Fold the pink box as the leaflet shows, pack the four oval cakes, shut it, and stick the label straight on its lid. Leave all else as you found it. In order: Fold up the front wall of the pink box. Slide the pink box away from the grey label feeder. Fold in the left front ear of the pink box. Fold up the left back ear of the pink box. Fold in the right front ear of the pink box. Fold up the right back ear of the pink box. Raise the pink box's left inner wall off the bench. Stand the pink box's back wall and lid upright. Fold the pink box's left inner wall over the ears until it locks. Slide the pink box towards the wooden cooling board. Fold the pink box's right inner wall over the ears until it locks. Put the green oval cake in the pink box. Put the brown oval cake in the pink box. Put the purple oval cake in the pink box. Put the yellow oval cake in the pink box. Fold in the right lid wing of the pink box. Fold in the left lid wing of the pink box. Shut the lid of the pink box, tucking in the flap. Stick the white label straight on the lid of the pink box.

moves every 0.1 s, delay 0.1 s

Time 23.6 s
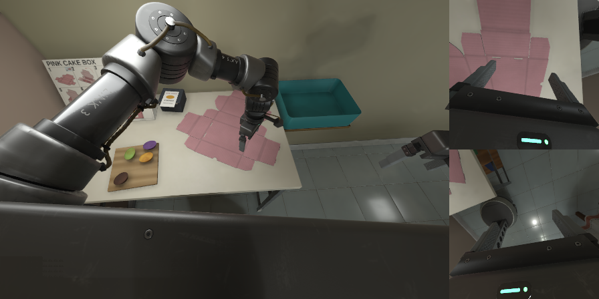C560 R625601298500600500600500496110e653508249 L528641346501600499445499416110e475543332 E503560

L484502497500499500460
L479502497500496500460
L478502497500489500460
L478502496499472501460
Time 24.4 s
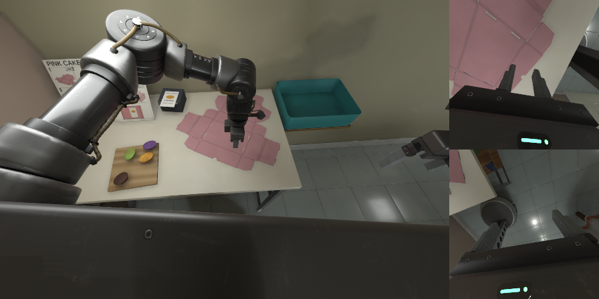C560 R625601298500600500600500496110e653508249 L511643342500600497520497402021e457548338 E503560

Re500500500 L476503496499446503500e480502504
Re500500500 L476503496499446503500e479502503
L475503495499445504500e479501503
L475503495500445504500e479502503
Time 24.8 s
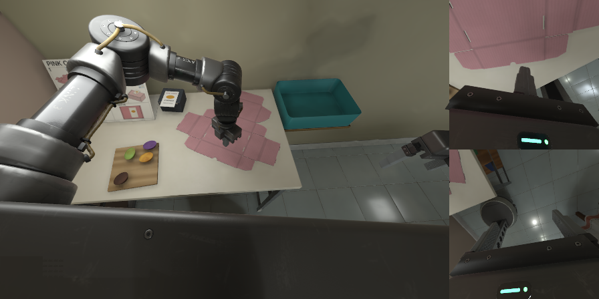C560 R625601298500600500600500496110e653508249 L501644341499600495583498445000e448549339 E503560

Re499499501 L475502496500446504500e481498501
L476502496500447504500e480499502
L476502496500446505500e480503501
L477504495500446505500e482501500
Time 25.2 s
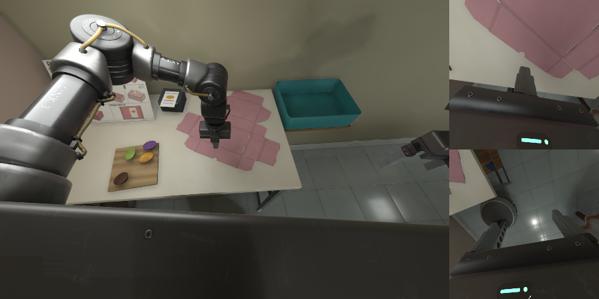C560 R625601298500600500600500496110e653507249 L491645339497600493598504520000e439549339 E503560

L478506496500446505500e482504500
L482509497500447505500e485511500
L485515497500449505500e490515500
L491518499500463504500e495512499
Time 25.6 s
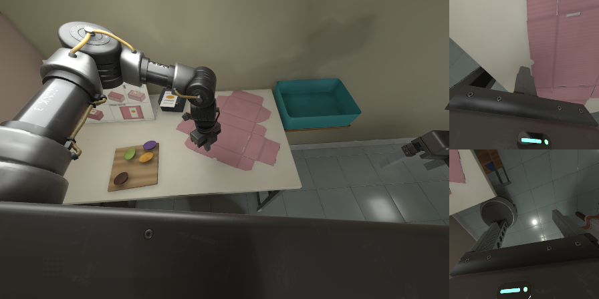C560 R625601298500600500600500496110e653508249 L483650337496599491556510582000e432553339 E503560

L496520499500480502500
L498520499500492501500
L500519499
L500512500
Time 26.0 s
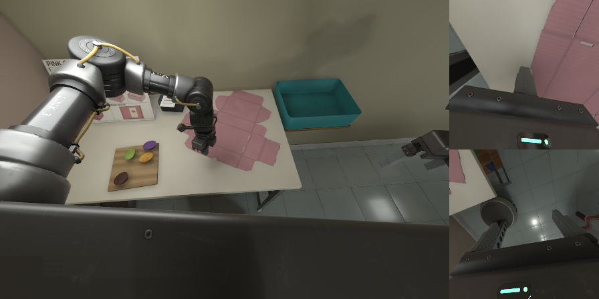C560 R625601298500600500600500496110e653507249 L482658337496599490539511591000e432559339 E503560

hold
hold
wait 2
R500501500
R500502501501501502500
